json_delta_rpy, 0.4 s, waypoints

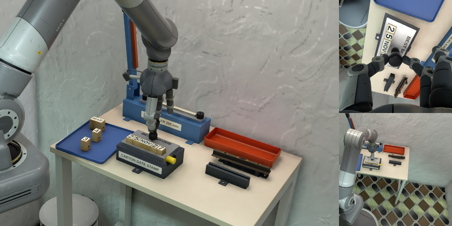R 607 104 145, 0 0 -100, 80 61 0, 30, tips 0 -28 176, 30 97 176, 0 25 178, -30 96 176. Base. Camera -291 -956 903, 59 66 -46, 76 -64 7

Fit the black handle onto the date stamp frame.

{"arm": {"position": {"x": -0.3, "y": 1.3, "z": -5.7}, "rotation": {"roll": 0.4, "pitch": 0.4, "yaw": 0.0}, "grip": 0.10, "thumb": {"thumb_x": 0.0, "thumb_y": 9.7, "thumb_z": -2.9}, "index": {"index_x": 0.0, "index_y": -0.4, "index_z": 0.2}, "middle": {"middle_x": 0.0, "middle_y": -14.7, "middle_z": -4.9}, "ring": {"ring_x": 0.0, "ring_y": -0.5, "ring_z": 0.2}}}
